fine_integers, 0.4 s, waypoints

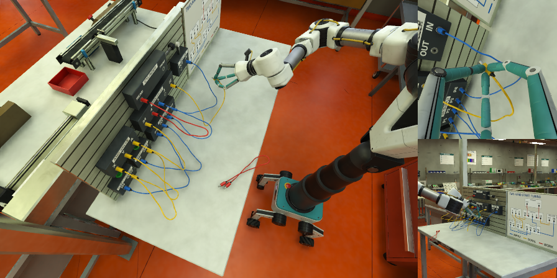R 664 -191 190, 70 -18 -69, -67 17 -72, 6, tips 0 -11 199, 10 0 197, -8 0 196. Base. Camera 492 507 899, 14 -47 -87, -95 -31 2
66424,-19121,18976,-15481,19888,-8488,612,0,-1082,19935,994,49,19678,-760,29,19618,0,0,0

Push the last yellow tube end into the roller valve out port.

76833,-17359,21980,-17018,18031,-7666,743,0,-639,19795,-1066,-542,18791,1222,-537,18698,-7,2,-2
